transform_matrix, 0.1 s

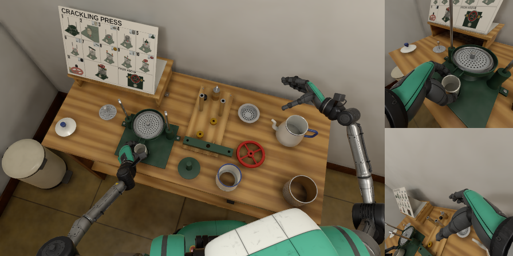R 589 -217 324, 16 89 -43, 98 -18 1, 96, tips 15 -12 123, 21 106 124, 4 106 125, -13 107 122, -28 104 102. L 490 351 56, 37 -40 -84, -76 -65 -2, 46, tips 15 -16 124, 24 -77 125, 6 -78 125, -10 -41 57, -22 -41 52. Base. Camera 92 147 1202, 39 -2 -92, -5 -100 0
right matrix: 0.070 0.984 0.163 0.589 0.422 -0.177 0.889 -0.217 0.904 0.007 -0.427 0.324; gripper: 0.096; thumb: 0.015 -0.012 0.123; index: 0.021 0.106 0.124; middle: 0.004 0.106 0.125; ring: -0.013 0.107 0.122; little: -0.028 0.104 0.102
left matrix: 0.535 -0.759 0.372 0.490 -0.642 -0.651 -0.405 0.351 0.549 -0.023 -0.835 0.056; gripper: 0.046; thumb: 0.015 -0.016 0.124; index: 0.024 -0.077 0.125; middle: 0.006 -0.078 0.125; ring: -0.010 -0.041 0.057; little: -0.022 -0.041 0.052
base: 0.000 0.000 0.000

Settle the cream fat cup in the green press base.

right matrix: 0.070 0.984 0.163 0.589 0.422 -0.177 0.889 -0.218 0.904 0.007 -0.427 0.324
left matrix: 0.517 -0.757 0.400 0.489 -0.626 -0.653 -0.427 0.351 0.584 -0.030 -0.811 0.053; gripper: 0.031; thumb: 0.016 -0.038 0.120; index: 0.023 -0.068 0.124; middle: 0.006 -0.067 0.123; little: -0.022 -0.042 0.051
